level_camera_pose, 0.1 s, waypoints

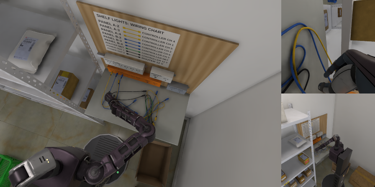R -205 1064 354, 20 71 68, -96 2 27, 6, tips 13 26 105, 13 52 106, 5 36 62, -9 33 56, -18 33 50. Base. Camera 1977, 1 94 33, 100 -1 0
R449766339520571568404502527006t500500500i500500500m500500500r500500500l500500500 B500500500

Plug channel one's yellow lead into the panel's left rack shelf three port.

R449769339520571568404501527006r500500499l501500501
